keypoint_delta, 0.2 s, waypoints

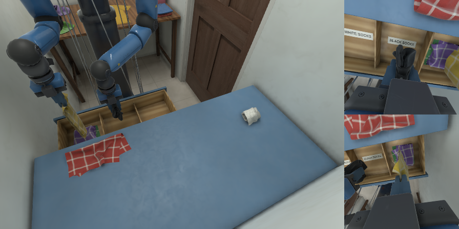R -423 515 444, 0 100 0, -91 0 -41, 3. L -257 632 516, 0 100 0, -91 0 -41, 27. Base. Camera 1444, 2 79 61, 100 -2 0

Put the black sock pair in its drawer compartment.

R500499501497501497505500500 L500500500505499502497499498 B498492500
